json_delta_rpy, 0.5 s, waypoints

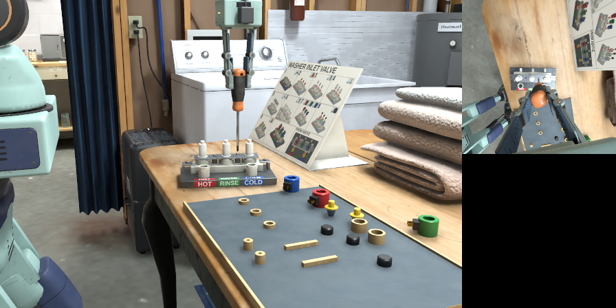R 505 296 1008, 0 1 -100, 100 10 0, 32. Camera 160 -765 1112, 28 93 -25, 96 -29 0

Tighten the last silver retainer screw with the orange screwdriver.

{"arm": {"position": {"x": 0.1, "y": 2.6, "z": 1.0}, "rotation": {"roll": -0.6, "pitch": -0.3, "yaw": 58.6}, "grip": 0.00}}
